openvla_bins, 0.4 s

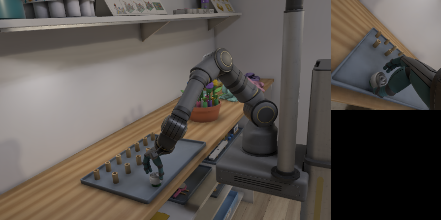R -36 214 921, 9 95 30, -64 -18 74, 53, tips 13 7 105, 21 72 105, 6 73 106. Base. Camera 524, -8 -95 -30

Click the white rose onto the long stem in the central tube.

128 133 130 128 128 128 128 128 133 128 127 122 128 128 121 128 128 128 128
